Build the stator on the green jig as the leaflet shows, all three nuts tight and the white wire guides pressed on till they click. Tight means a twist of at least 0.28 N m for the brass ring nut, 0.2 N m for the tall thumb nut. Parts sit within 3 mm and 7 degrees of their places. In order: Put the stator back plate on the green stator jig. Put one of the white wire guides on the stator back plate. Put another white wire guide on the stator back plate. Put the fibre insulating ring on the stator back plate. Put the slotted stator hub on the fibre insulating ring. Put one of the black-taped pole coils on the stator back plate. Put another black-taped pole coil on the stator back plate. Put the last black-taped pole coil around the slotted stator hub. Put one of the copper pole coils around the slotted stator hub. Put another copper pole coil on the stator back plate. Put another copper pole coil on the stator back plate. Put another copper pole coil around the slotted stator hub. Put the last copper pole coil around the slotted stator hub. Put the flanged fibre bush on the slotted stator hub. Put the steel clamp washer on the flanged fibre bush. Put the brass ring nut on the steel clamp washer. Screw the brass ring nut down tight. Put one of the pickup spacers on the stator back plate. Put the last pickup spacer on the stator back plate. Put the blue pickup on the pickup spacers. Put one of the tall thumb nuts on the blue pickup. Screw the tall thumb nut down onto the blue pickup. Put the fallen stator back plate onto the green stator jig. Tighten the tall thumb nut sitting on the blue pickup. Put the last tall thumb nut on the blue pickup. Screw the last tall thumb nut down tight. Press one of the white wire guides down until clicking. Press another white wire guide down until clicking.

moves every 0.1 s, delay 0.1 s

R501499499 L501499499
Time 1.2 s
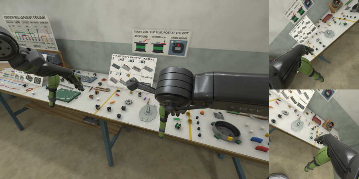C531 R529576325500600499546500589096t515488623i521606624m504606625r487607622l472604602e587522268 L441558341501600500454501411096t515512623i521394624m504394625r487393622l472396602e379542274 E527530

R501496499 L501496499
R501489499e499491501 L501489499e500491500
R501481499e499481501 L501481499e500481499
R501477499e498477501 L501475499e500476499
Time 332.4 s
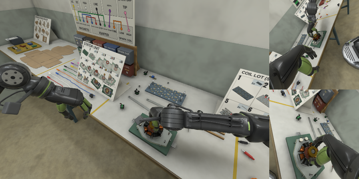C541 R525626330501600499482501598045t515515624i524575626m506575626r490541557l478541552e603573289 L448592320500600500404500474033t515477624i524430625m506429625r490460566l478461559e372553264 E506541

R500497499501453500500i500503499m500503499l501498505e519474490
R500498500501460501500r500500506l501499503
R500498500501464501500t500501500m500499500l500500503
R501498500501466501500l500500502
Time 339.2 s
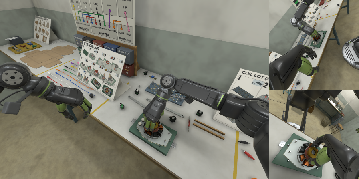C541 R524626329500600499428500431040t514515625i524569625m507570626r490540566l478540559e589569298 L448592320500600500403500474033t515477624i524430625m506429625r490460566l478461559e372553264 E506541

R501499502501553501500t502518497i499489498m499492497r500500497l501500497e540496475
R501498502501549501500t501517497i498489497m499490496r500500497
R502498502501544501500m500490497r500500497l500500498e526482483
R502498501501540501500i498489497r500500497l500500498
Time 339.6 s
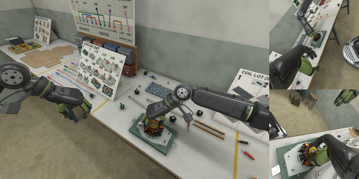C541 R524626330501600499400501500036t515518624i524568626m506570625r490540563l479540556e605568289 L448592320500600500404500474033t515477624i524430625m506429625r490460566l478461559e372553264 E506541

R502498501501537501500r500500497l500501498
R502498500500535501500r500500497l501501498e509503491
R503498500500535501500
R503499500501537500500r500501497l500501498
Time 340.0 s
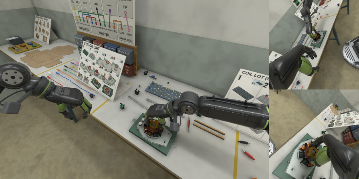C541 R524627330500600499415501553036t514518624i524568626m507570626r490540559l479541554e612563284 L448592320500600500404500474033t515477624i524430625m506429625r490460566l478461559e372553264 E506541

R503499499501538500500
R503499499500542500500
R503499499500548500500i498488497r499501499l500500499
R503499499500553500500e468519520
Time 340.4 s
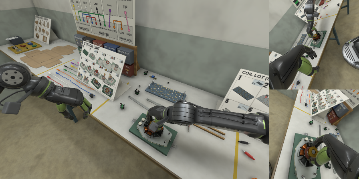C541 R525626330500600499461501592036t514518624i524568626m507570626r490541557l479541552e610570284 L448592320500600500404500474033t515477624i524430625m506429625r490460566l478461559e372553264 E506541

R503499498500555500500t502514498
R503499497500539499500t501507499i499494499m500495499
R502499497500514499500t499500500i500501500m500501500r501500500
R502499498500486499500t499498500i500502500m500503500
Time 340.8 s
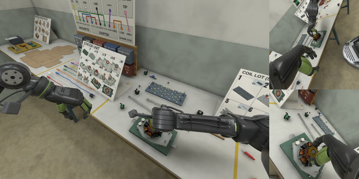C541 R525626330499600500524500597037t515518624i524569626m507571626r490542557l478541551e597578291 L448592319500600500404500474033t515477624i524430625m506429625r490460566l478461559e372553264 E506541

R501499498500462499500t499496500i500504500m500504500e530484486
R500499499501450499500t499493500i500510500m500509500r500499502l500499502
R500498499501447500500t500497500i499510499m500507500r499499504l501497503
R500498499501451500500t500501500i499506499m500504499l500498505e522474488
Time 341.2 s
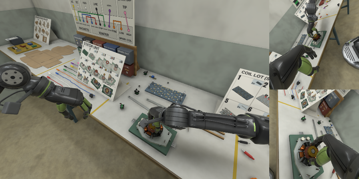C541 R525627330501600499468501595051t514512624i524578626m507578626r491541558l478541553e605573287 L448591320500600500404500474033t515477624i524430625m506429625r490460566l478461559e371553264 E506541

R499498499501458501500i500500499r500500506
R500498499501462501500i500498500m500499500l500500503
R501498500501464500500r500500504
R501498500501465500500l501500502
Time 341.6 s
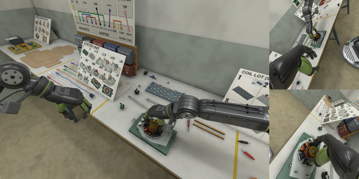C541 R525626330501600499418501557050t515514624i524580625m507580625r490540564l478539557e612563284 L448591320500600500404500474033t515477624i524430625m506429625r490460566l478461559e372553264 E506541

R500498500501466501500
R500499500501465500500e490516506
R501500498500459500500l500500501e483524510
R501500497500454500500
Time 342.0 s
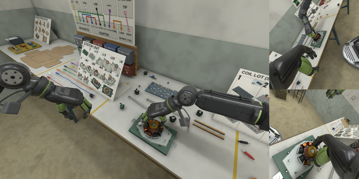C541 R525626330501600500400501507050t515514624i524579625m507579626r490540566l479539559e609565286 L448592320500600500404500474033t515477624i524430625m506429625r490460566l478461559e372553264 E506541

R500499498501450500500
R500499498501447500500
R500500498500446499500e455499525
R500500498500450499500e456490523
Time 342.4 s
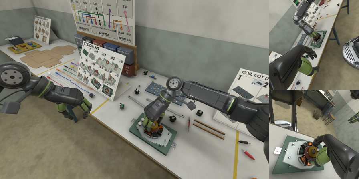C541 R525626329499600500424499435050t515514624i524579625m507579626r490540566l479539559e596570294 L448591320500600500404500474033t515477624i524430625m506429625r490460566l478461559e372553264 E506541

R501499499501469499500
R502499499501488499500
hold
hold
